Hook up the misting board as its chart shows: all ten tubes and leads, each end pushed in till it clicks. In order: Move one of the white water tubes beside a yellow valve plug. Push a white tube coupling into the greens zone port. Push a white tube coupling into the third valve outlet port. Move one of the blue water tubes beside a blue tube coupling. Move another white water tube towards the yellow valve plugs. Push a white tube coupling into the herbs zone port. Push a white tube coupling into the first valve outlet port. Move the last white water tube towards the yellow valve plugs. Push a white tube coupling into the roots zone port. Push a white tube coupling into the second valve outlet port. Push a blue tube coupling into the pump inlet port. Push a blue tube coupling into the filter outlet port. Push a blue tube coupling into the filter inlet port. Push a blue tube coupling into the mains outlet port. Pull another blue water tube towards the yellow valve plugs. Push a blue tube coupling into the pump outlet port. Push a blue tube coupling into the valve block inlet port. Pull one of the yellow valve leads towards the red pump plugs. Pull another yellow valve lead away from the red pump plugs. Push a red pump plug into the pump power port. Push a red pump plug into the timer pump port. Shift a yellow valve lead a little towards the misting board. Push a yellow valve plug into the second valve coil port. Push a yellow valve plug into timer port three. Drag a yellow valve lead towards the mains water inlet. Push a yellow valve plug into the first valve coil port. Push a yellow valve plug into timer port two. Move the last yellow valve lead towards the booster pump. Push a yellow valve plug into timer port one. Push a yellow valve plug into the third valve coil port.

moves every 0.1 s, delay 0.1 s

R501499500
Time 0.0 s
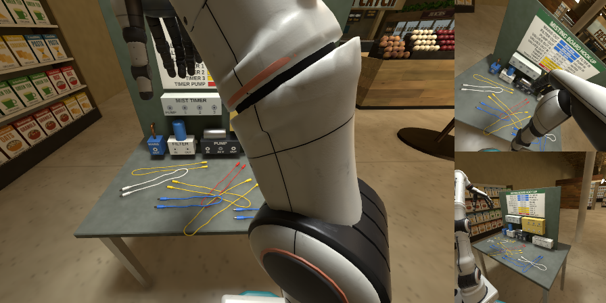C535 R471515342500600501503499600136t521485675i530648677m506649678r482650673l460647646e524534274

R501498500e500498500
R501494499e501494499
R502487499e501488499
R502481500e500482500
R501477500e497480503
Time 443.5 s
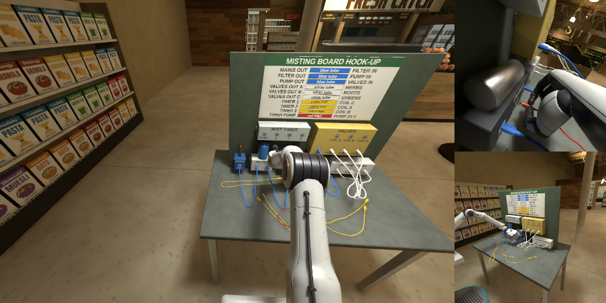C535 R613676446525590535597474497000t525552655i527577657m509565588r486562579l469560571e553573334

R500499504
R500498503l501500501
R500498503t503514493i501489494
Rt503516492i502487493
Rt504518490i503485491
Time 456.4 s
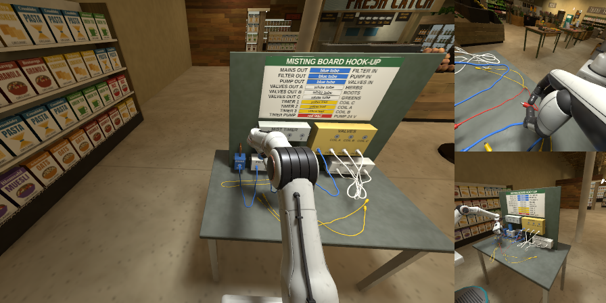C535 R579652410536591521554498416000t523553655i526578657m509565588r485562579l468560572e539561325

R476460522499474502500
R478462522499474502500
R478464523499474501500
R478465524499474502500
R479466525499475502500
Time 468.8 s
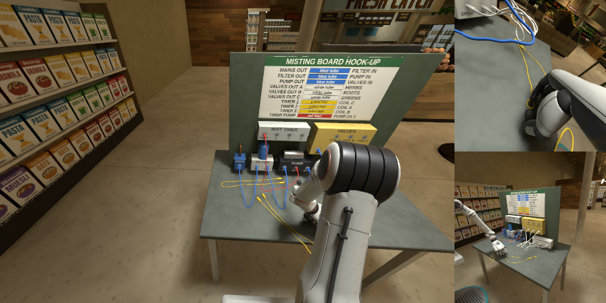C535 R615696371503599514598499482010t524544655i525590657m509561605r486557594l470555585e561548309

Ri499499499
Rt500503500i500496500
Rt500505500i500495500
hold
Rt500503500i501495500
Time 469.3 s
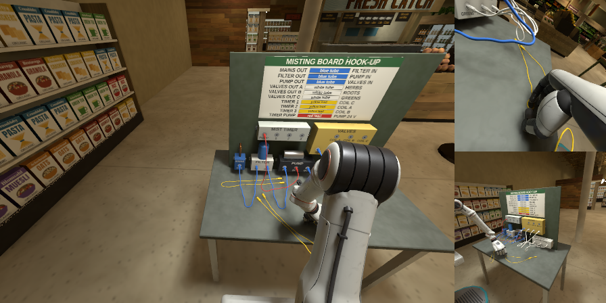C535 R615696372503599514598499482004t524548655i525586657m509561605r486557594l470555585e561548309

Rt500502500i501495500
Rt500503500i501495500
Rt500503500i500495500
Rt500504500i500494500
R500500499t500504499i500494499
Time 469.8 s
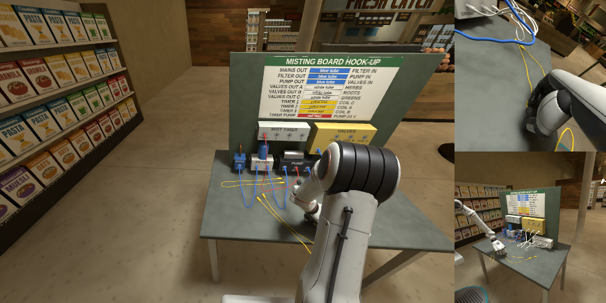C535 R615696372503599514598500482000t524551655i526579657m509561605r486557594l470555585e561548309

Rt500505499i501494499
R500500499t500504500i501494499
R500501499t501504500
Rt501505499i501495498
R500501500t501501499i500499499
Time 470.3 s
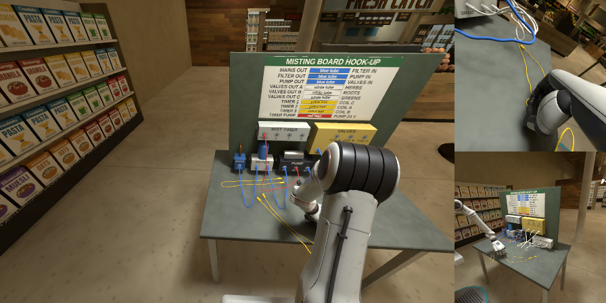C535 R615696371503599514598500482000t524555656i527574657m509561605r486557594l470555585e561549309

Rt501503498i501497498m500501499r500500499l500500499
Rt501506497i501495497m500500496r500500496l501500496
Rm500500495l501501496
Rt501505498m500500495r500500496l501501496
Rm500500495r500500496l501501496
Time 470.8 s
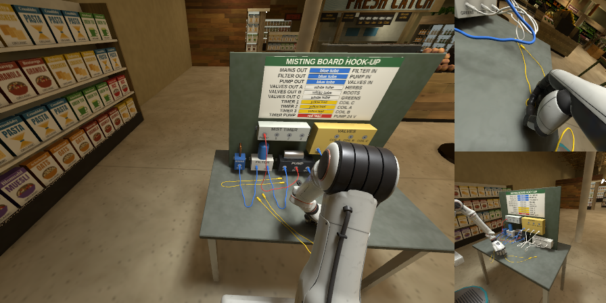C535 R615697372503599514598499482000t524556655i527573657m509562600r486557590l470556580e561549310

Rm500500496r500501496
Rm500500496r500501496l500501497
R500499499t501508496i501493496m500500496r500501496l500501497
R500497499t502515493i502486492m500501497l500501498
R500495499t504522487i504479486m500501498r499502498
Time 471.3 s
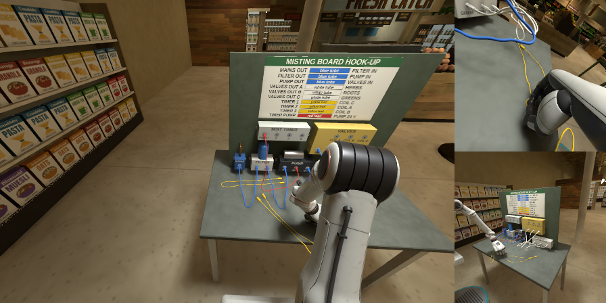C535 R615696371503599514598500482000t524556655i528573657m509562593r486558583l470558575e561548309

R500489500t504523486i504478485m500501498r499502498l500501498
R500481499t503524486m500501497r500502498
R502471499r500502497l500501498
R503465499i505478484
R504462499
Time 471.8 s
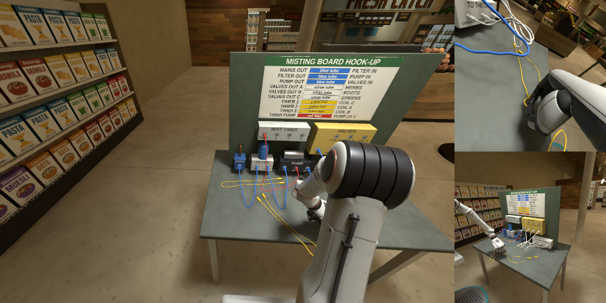C535 R616684371503599514598499482000t523557655i527573657m509564590r486561580l469559572e558543301

R504462498t505524485m500500499
R504462498
R504461499
R508460499
R511459497
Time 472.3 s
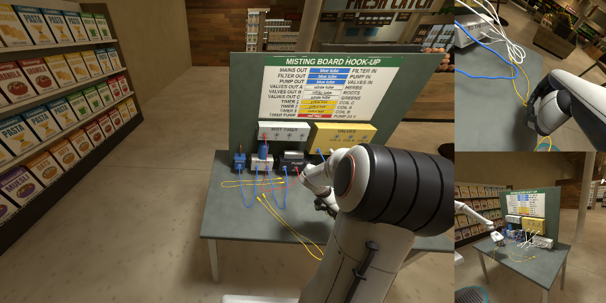C535 R619663371503599514598499482000t524557655i527573657m509564589r486561580l469559572e554536288

R512459497
R512458497
R512459497
R512458497
R512458497
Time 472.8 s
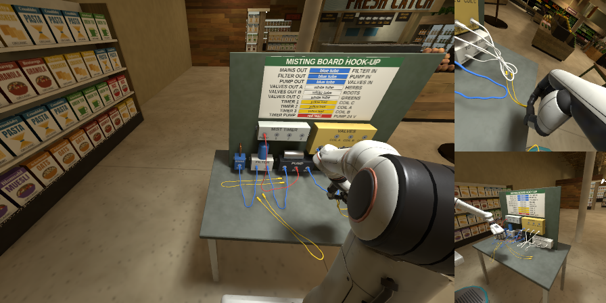C535 R625641369503599514598500482000t524557655i527573657m509564589r486561580l469559572e551533277

R514458497
R519459496
R524461495
R526462495
R526462494
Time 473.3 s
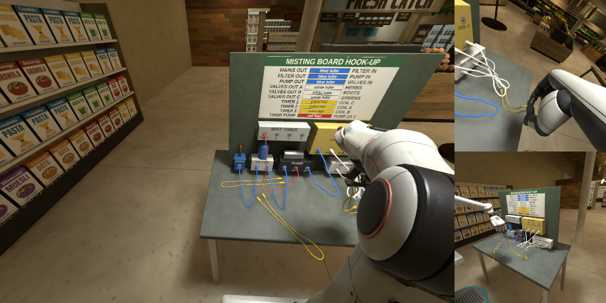C535 R636619367503599514598500482000t524557655i527573657m509564589r486561580l469559572e551532272

R526461494
R526461494
R526462495
R527464494
R532472493
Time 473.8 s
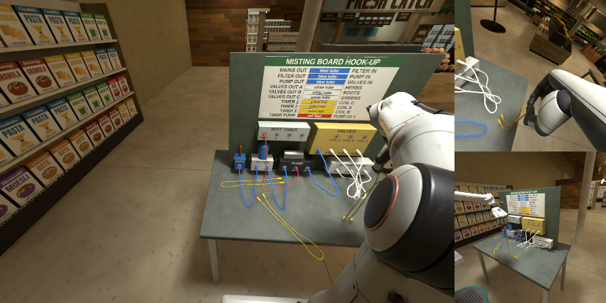C535 R651598364503599514598500482000t524557655i527573657m509564589r486561580l469559572e554533274

R537479492
R541482491
R541482491
R540482491
R540482491
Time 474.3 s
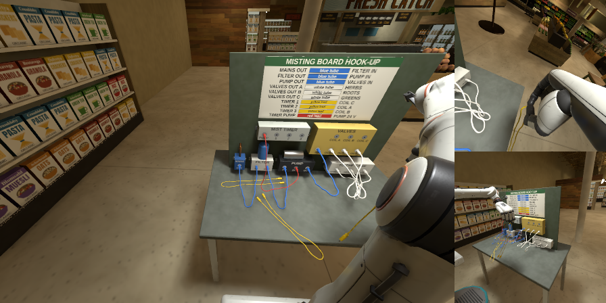C535 R672588360502599514598500482000t524557655i527573657m509564589r486561580l469559572e564536280

R540481491
R536483492
R521490495
R506496498
hold
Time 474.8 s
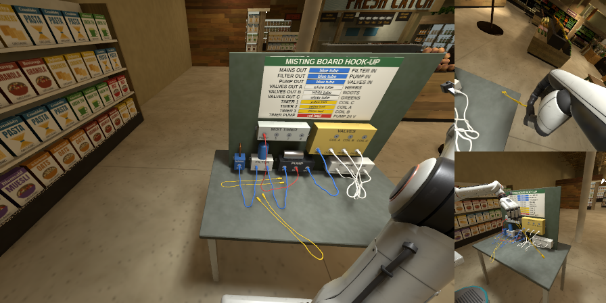C535 R687582357503599514598500482000t524557655i527573657m509564589r486561580l469559572e574541285

hold
hold
R499499499
R498499499
hold
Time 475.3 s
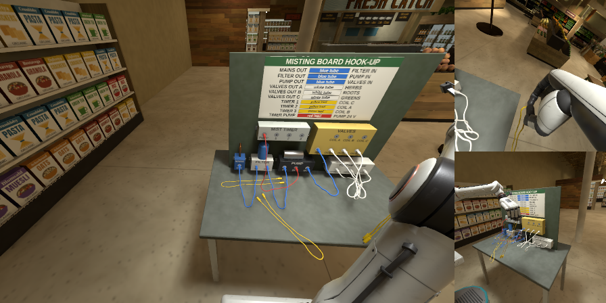C535 R687582357503599514598499482000t524557655i527573657m509564589r486561580l469559572e573540285

R498498499
hold
hold
hold
hold
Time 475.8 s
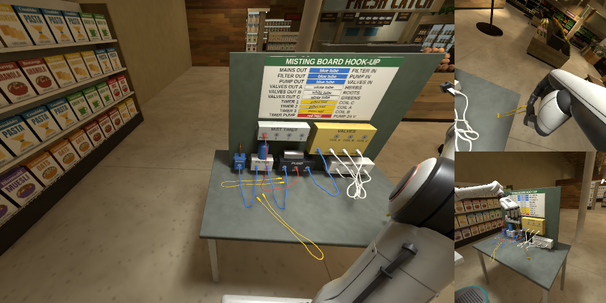C535 R686582357503599514598499482000t524557655i527573657m509564589r486561580l469559572e573540285

B500498500
B500490500
B500477500
B500463500
B500451500
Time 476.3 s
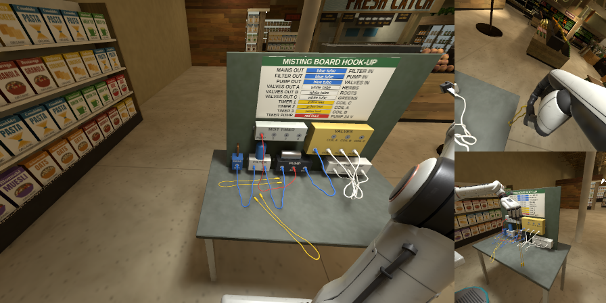C535 R687581357504599514598498482000t524557655i527573657m509564589r486561580l469559572e574540285

B500444501
B499441501
B499442500
B500447500
B500456500
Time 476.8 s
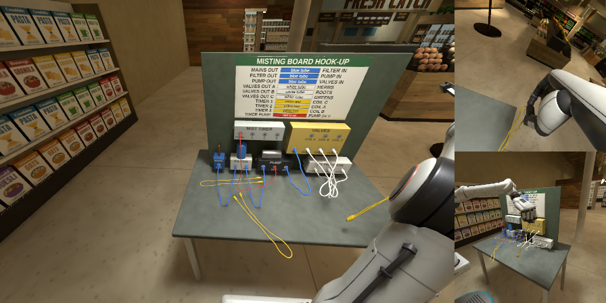C535 R686582357503599514598499482000t524557655i527573657m509564589r486561580l469559572e573540285

B500468500
B500481500
hold
hold
hold
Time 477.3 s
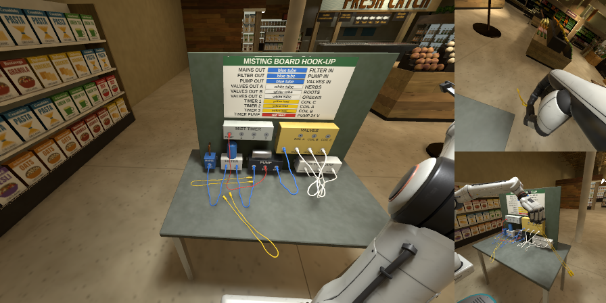C535 R686581357503599514598499482000t524557655i527573657m509564589r486561580l469559572e573540285

hold
hold
hold
hold
hold
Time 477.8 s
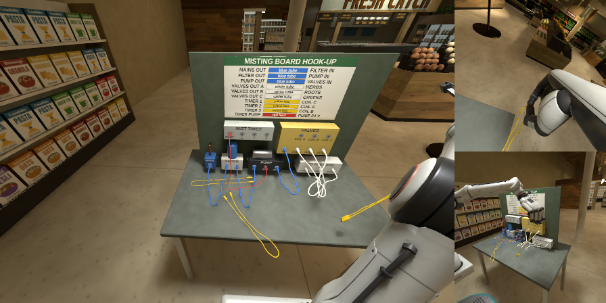C535 R686582357503599514598499482000t524557655i527573657m509564589r486561580l469559572e573540285

R499492490
R500484479
R501474466500499500500
R502468458500498500500
R504463454
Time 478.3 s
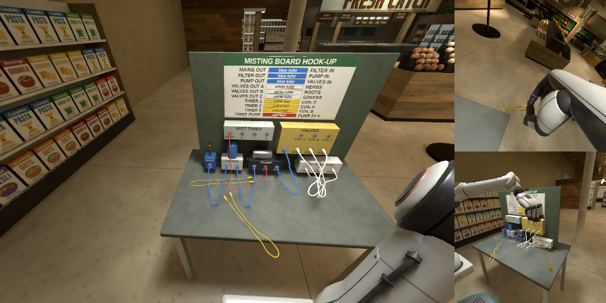C535 R688572344504599514599499483000t524557655i527573657m509564589r486561580l469559572e570538279

R506464459500498500500
R511476485500497501500
R515490513500496501500
R515509537499497500500
R511519548499498500500
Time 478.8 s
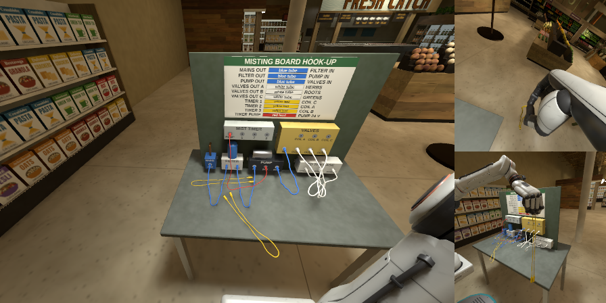C535 R694563341502599514599499488000t524557655i527573657m509564589r486561580l469559572e578542282

R508525552500498500500
R507526551
R505524545501499499500
R504520537
R503516529501499499500
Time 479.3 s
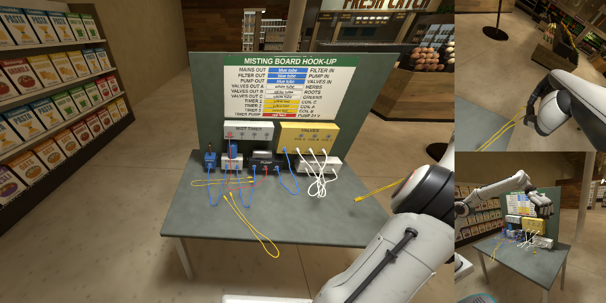C535 R698576366502599514600500491000t524557655i527573657m509564589r486561580l469559572e589553296

R503515524
R502513518
R498511512
R486510507
R474511503
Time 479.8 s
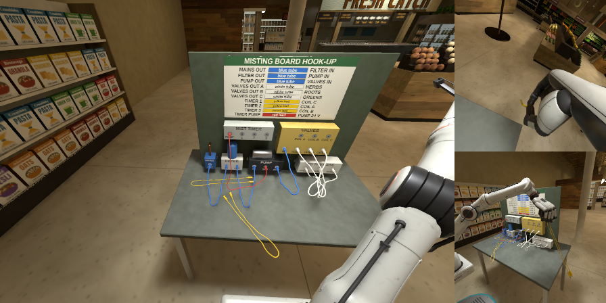C535 R697584375502599514600500491000t524557655i527573657m509564589r486561580l469559572e589556300

R467511502
R467511501500500500500
R467512502
R467512502
R467512502
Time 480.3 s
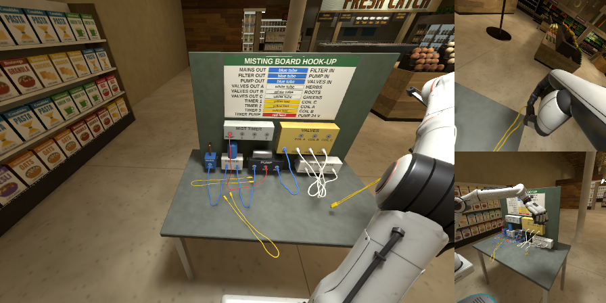C535 R680591377502599515600499492000t524557655i527573657m509564589r486561580l469559572e574543292

R464513502
R447518504
R427524506
R415530506499500501500
R411536506
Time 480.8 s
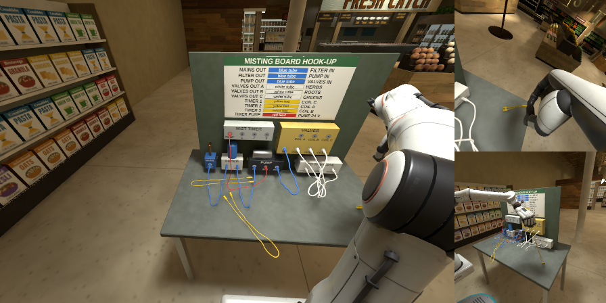C535 R648603380502599515600499491000t524557655i527573657m509564589r486561580l469559572e557535282

R412545505
R416554505
R424561504
R433565503
R442568502
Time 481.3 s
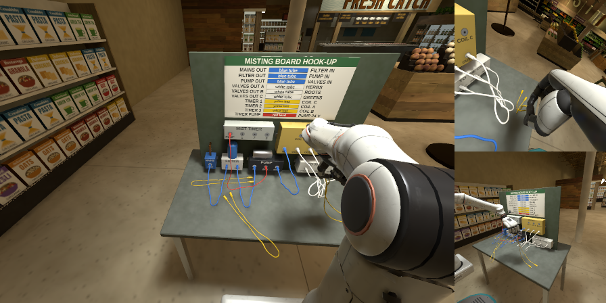C535 R605633382503599515600499491000t524557655i527573657m509564589r486561580l469559572e548533278

R452569502
R461569501
R468569500500500501500
R476566499
R482565498
